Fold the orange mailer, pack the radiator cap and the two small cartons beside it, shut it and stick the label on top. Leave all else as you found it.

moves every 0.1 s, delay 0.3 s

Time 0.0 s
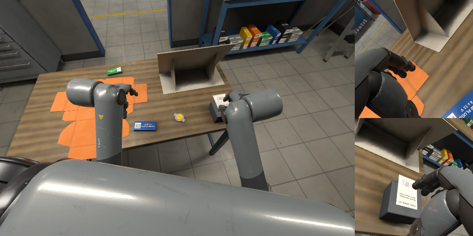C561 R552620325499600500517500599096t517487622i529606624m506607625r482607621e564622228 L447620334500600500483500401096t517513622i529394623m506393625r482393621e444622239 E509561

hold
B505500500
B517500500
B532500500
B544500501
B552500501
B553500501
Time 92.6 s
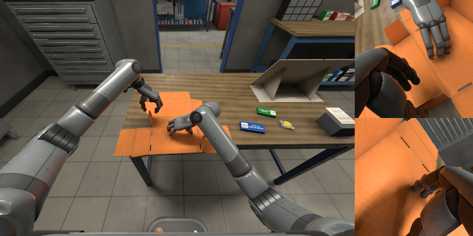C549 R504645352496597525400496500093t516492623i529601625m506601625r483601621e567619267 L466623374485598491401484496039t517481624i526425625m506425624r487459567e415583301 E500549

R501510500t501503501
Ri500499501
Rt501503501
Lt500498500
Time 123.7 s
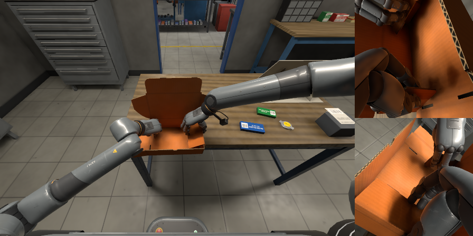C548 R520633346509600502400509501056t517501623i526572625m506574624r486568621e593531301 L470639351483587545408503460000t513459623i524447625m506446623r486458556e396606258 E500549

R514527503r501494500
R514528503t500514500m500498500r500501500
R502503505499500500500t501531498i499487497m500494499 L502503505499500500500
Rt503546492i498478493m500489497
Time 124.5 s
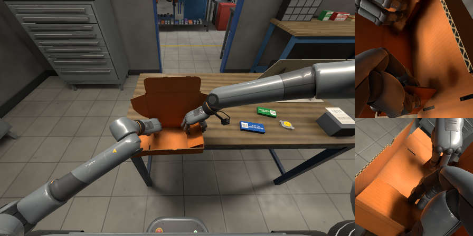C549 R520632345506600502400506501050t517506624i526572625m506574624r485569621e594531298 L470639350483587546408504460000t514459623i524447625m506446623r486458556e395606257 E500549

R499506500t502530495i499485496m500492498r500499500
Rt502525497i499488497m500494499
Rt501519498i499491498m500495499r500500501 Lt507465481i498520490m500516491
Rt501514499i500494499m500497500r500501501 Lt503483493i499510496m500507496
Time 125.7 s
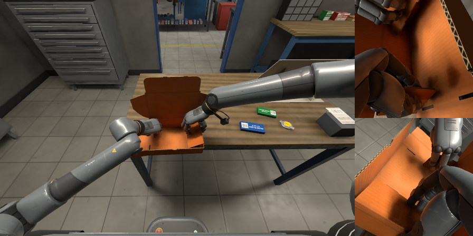C549 R519632346507600502400507502048t517505624i525568624m506570624r486565621e593531298 L469639350483588545408503460002t513463623i524445625m506444623r486458556e395606256 E500549

L501462495500499500500t501517500i502483499m500482500r500501506
L500472495499493498500t500517500i502483500m500482500r500501505
L501485495498487495500t500518500i502483500m500482500
L501493494497484494500t500518500i502484500m500482500
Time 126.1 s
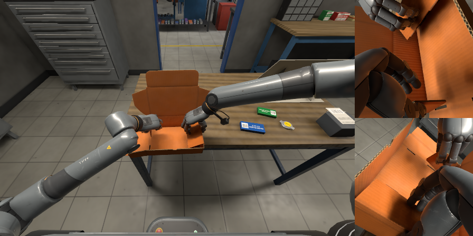C549 R519632346507600502400507502048t517505624i525568624m506570624r486565621e593531298 L469629349483588545408503460031t516477623i526430625m506428624r487459561e393603258 E500549

L501493494498483494500t501517499i502483500m500482500r500500501
L501494494498483494500t501515498i501486499
L501494493498484494500
L501494493498484494500
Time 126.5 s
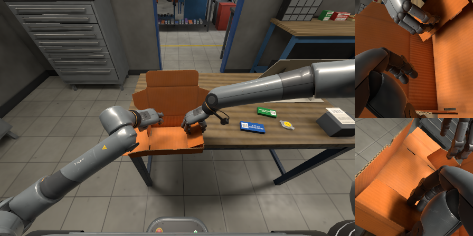C549 R519632346507600502400507502048t517505624i525568624m506570624r486565621e593531298 L469620346482590540417507445075t516498624i528408625m506405625r487460566e395605258 E500549

L501494494497483493500t500501500
R501506500 L500496494497483494500
L498499494498484494500
L498500495498484494500
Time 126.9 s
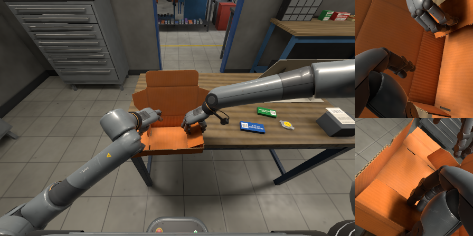C549 R519632346507600502400507502048t517505624i525568624m506570624r486565621e593531298 L469617342481592533432512428096t517513622i529395624m506393625r487460567e400610255 E500549

L498501495498483494500
L497501494498483494500
L497501494497484494500
L498501494497484494500
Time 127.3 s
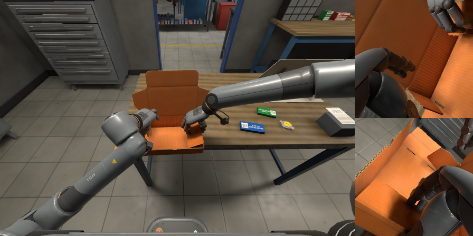C549 R519632346507600502400507502048t517505624i525568624m506570624r486565621e593531298 L469616339484596524457516411096t517513622i529394624m506393625r487460567e406615253 E500549

L498501495498483494500
L497500495498483494500
L497500494497484494500
L498501496498489496500
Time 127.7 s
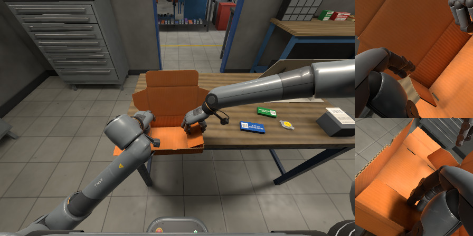C549 R519632345507600502400507502048t517505624i525568624m506570624r486565621e593531298 L468616335489598517482515403096t517513622i529394624m506393625r487460567e413619251 E500549

hold
hold
hold
Lt500502500i500497499m500499500
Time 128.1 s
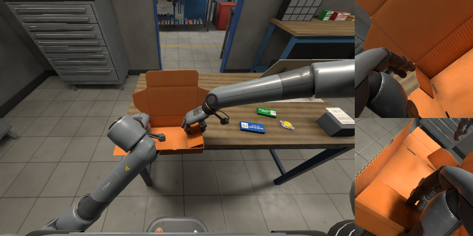C549 R519632346507600502400507502048t517505624i525568624m506570624r486565621e593531298 L467616332494599512506513401096t517513622i529394624m506393625r487460567e419622249 E500549

Lt500508496i501490495m500494497r500499508
Lt500516491i502483490m500487492r499485534
Lt500519488i502481486m500481487r496444546
Lt500516489i502484488m500482487r493416528
Lt500510492i501489490m500488490r494431505
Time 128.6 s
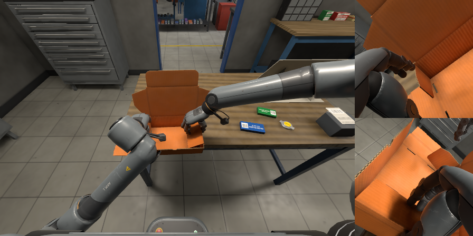C549 R519632345507600502400507502048t517505624i525568624m506570624r486565621e593531298 L467616332494599512506513401096t517516621i529391622m506391624r487460569e419622249 E500549

Li501495495
Lr499485492
Lt500499500i499505503m500501501r500496499
L500510500502499500500t500494504i499511508m500507506r501504505
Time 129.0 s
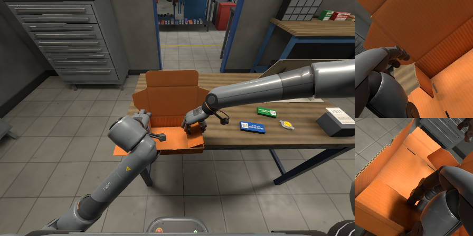C549 R519632345507600502400507502048t517505624i525568624m506570624r486565621e593531298 L467616332494599512506513401096t517536608i532372609m506371609r481384612e419622249 E500549

L499523499506497500500t500490509i499513510m500512510r501511509
L499525499505498499500t500488509i499506504m500511509r501505504
L500520501t500495505i500504503m500505504r501505504
L500516503501500500500t500498502i500502501m500503502
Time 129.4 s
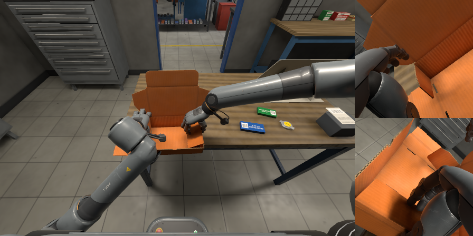C549 R519632345507600502400507502048t517505624i525568624m506570624r486565621e593531298 L467617332494599514507514401096t517535607i531375611m506371609r480373608e418622248 E500549

L500515503
L500510502t500499500
L500504501
Lt499496502i500504502m500503501
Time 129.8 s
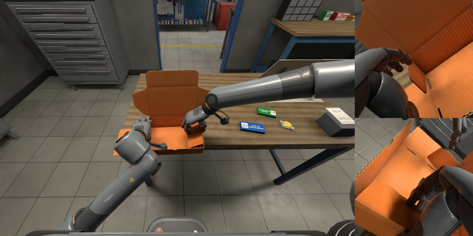C549 R519632345507600502400507502048t517505624i525568624m506570624r486565621e593531298 L466626333494598518509519402096t517526616i530383617m506381618r481381614e415621240 E500549

L500501501t500499500i500500501m500501500
Lt500494502i500502501m500502501r501505503
R501505500i500499500m500501501r500501500 L500501501499500500500t500501499i500501501m500502502
R501503500i500505500m500505501r499506500 L500502502498501499500t500496502i499507504m500508505r501509505
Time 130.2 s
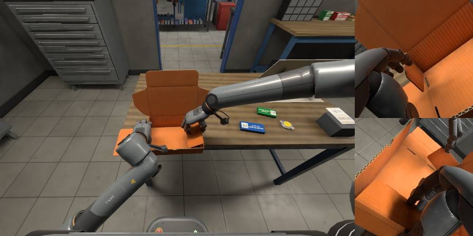C549 R519632346507600502400507502048t517505624i525568624m506570624r486565621e593531298 L466629333494598519509519402096t517524617i530384617m506383619r481382615e415621239 E500549

Rt500509500i501509500m500508501r499512500 Lt500491504i499511506m500512505r501512504
R500503500i501510500m500508501r499511500 L500501501499500500500t500491504i499512505m500512503r501511502
Rt500509500m500507501r499508500 L500502501498500500500t500498501i500502501m500502500r500502501
R498502500t500509499 L500502501497500500500t500486504i500507501m500502500
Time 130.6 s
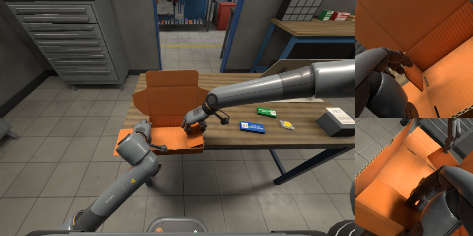C549 R519632345507600502400507502048t517506624i525569625m506571624r486566621e593531298 L466629333494598518509518402096t517521618i530386619m506385620r481387618e415621239 E500549

Rt500506499 Lt500470505i499515502m500506501
Rt500507500i500497500m500498500r500495500 L500502500498499500500t501455502i498528504m500519502r500505500
Rt500510500i500494500m500495500 L500500501498499499500t501506499i500497500m500505501
Rt500507500i500495500m500496500 Lt501519497m500498500r500504500
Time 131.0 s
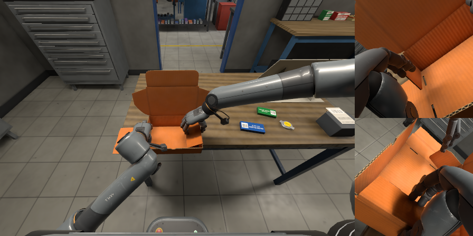C549 R520632345508600502400508502053t517510624i526579624m506581624r485579621e593531298 L467629333494599516508516402096t517513621i529396624m506393623r482395621e416621240 E500549

L501500500499500500500t501528497
Lt500509499m500497500
Lt500501500
R500500500500500500500
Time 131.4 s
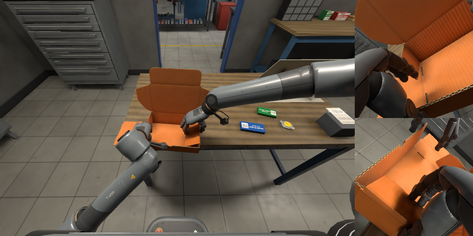C549 R520632345508600502400508502051t517513624i526579625m506580625r485575621e593531298 L467629333495599513509514401070t516493626i528409627m506404625r483399621e416622241 E500549

Lt500498501
hold
hold
hold
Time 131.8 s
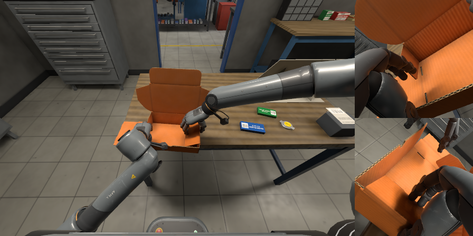C549 R520632345508600502400508502050t517513624i526579625m506580625r485574621e593531298 L467630333495599513509513401093t517509623i528400625m506399625r483400621e417622241 E500549

R499500500 L500500500
R499499500500499500500 L500500500499500500500
L500500500498500500500
R500500500500500500500t500507499i500495499m500497499r500498500
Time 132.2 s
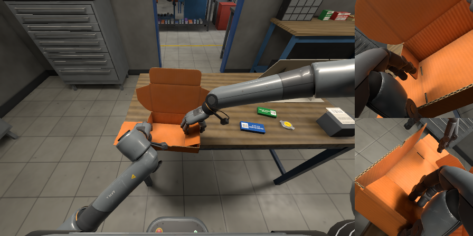C549 R520632345508600502400507502050t517513624i526579625m506580625r485574621e593531298 L467630333495599513509513401092t517507624i528400625m506399625r483400621e417622241 E500549

Rt500506499i500496499m500498499 L500501500499500500500
Rt500504500i500497500
Rt500503500i500498500
Rm500500501
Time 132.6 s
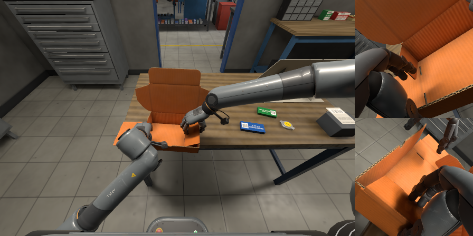C549 R519632345507600502400507502048t517513624i526578625m506579625r485573621e593531298 L467630333495599511509511401092t517507624i528400625m506399625r483400621e417622241 E500549

Rt500502500i500499500
hold
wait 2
Rt500501500 L500500499
hold
